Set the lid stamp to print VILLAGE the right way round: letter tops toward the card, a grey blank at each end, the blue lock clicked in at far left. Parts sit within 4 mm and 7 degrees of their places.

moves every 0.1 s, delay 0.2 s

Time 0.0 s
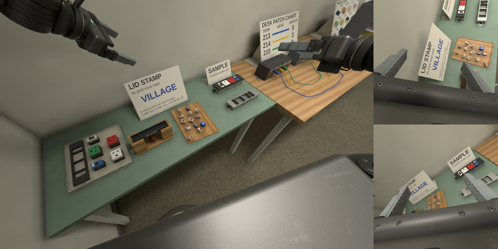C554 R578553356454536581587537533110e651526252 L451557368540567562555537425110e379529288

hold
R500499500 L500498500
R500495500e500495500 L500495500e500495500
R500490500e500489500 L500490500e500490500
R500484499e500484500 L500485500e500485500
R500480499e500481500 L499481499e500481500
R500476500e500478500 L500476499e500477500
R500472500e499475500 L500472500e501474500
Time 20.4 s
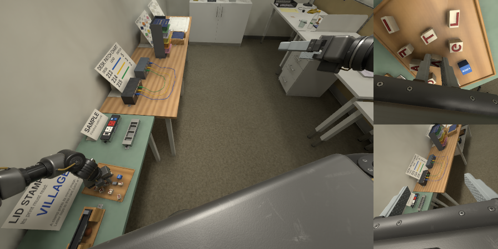C554 R578553356455536581587537532110e651525252 L392707305501600500582500557021e369595266

hold
L500499500
L500496500
L500488500501499501500
L499480499503497502500
L498473497510492504500
L496467494518484506500
L495464487525471506500e470489453
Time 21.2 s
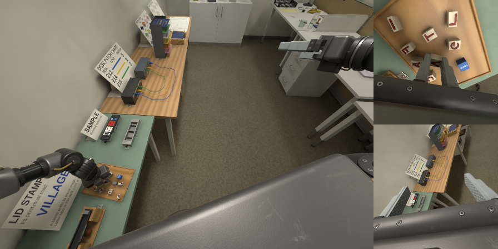C554 R578553356454536581587537532110e651525252 L392703305499600502581500559021e366592265

L495463481528461503500e474494448
L495466473524453497500e480497451
L495470468519449490500e486497457
L496479465514446485500
L497488464511446483500
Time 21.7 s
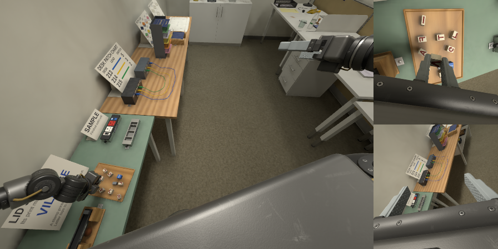C553 R578553356454536581587537533110e652525252 L389685297482592534540475588021e353588243

L497496464509447482500
L497500464508447482500
L498501465504449482500
L499502466500451482500
L501503468493455480500
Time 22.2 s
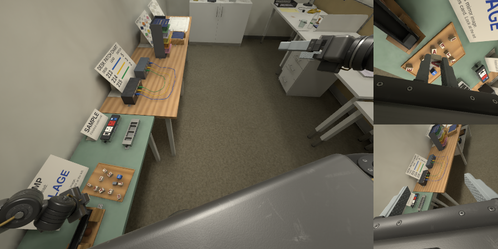C554 R578553356454536581587537533110e651525252 L387679279477592532445460573021e349587228

L502505470487460478500
L501506478486471481500
L502509486488482486500
L501509493493490492500
L501507497
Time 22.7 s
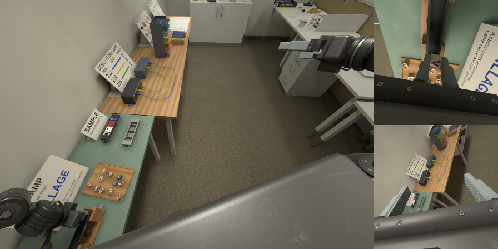C554 R578553356454536581587537532110e651525252 L387681263493600507402492517021e348584224

hold
hold
hold
hold
L500503503
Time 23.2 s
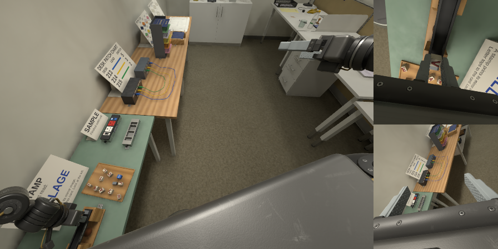C554 R578553356455536581587537532110e651525252 L388683262500600500400500508021e348585224

L500505505
L500506504
L500506502
L500507501
L500507501
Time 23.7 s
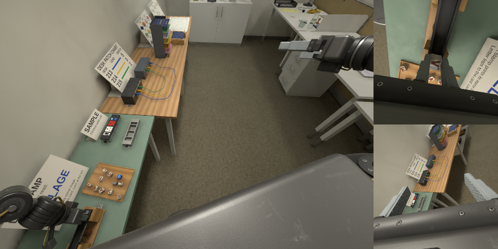C554 R578553356455536581587537532110e651525252 L388685263500600500400500508021e349586225

L500505501
L500503502
hold
hold
L500501501500500499500
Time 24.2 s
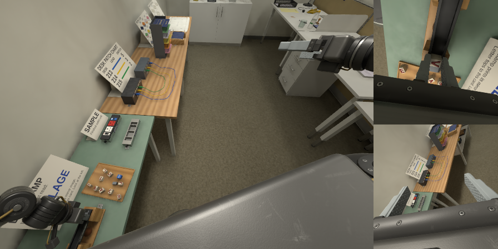C554 R578553356455536581587537532110e651525252 L388688264500600500400500508021e349588226

hold
hold
hold
L500501501500500500513
hold
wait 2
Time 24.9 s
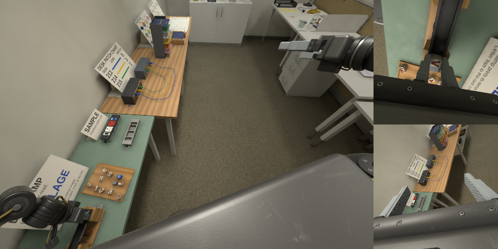C554 R578553356454536581587537533110e651525252 L388688264500600500400500508021e349588226

hold
hold
L500498499
L500496499
L500492501
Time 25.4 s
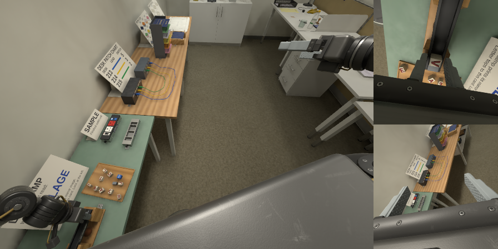C554 R578553356454536581587537532110e651525252 L388688264500600500400500508034e349588226

L499487502501500502500
L497487505506501506500
L493490512512502513500
L489494520517504517500
L485496529519506519500
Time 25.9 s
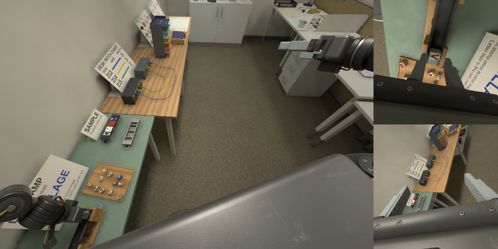C554 R578553356455536581587537532110e651525252 L387683265495600506401494509034e348586225

L482498533514507516500
L481499534507508510500
L481501535502510504500
L480505535499511501500
L481512533497511500500
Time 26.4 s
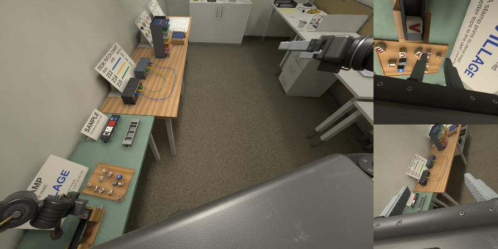C554 R578553356454536581587537533110e651525252 L379682281474592529407468516034e350589224

L482521531494511499500
L483528528489510495500e509507533
L485534524483509489500
L489532517480507486500
L494527510482505487500
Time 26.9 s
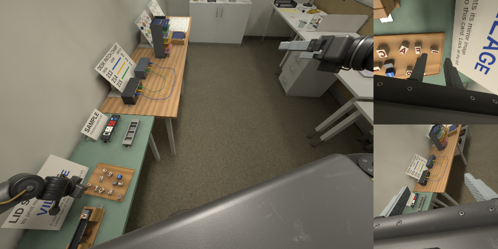C553 R578553356455536581587537532110e651525252 L370692297483596522411475538034e352591234

L498517504487502491500
L499509500493501495500
L500503500
hold
hold
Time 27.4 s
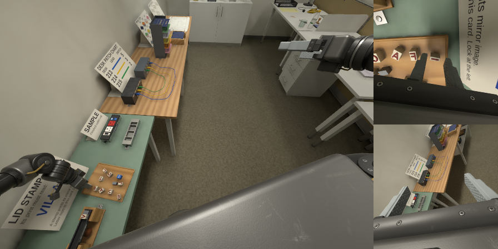C554 R578553356455536581587537532110e651525252 L367702301501600499412501547034e361595252

hold
L500507500500498501500
L500513499500497501500
L500514499
L500510500501499500483
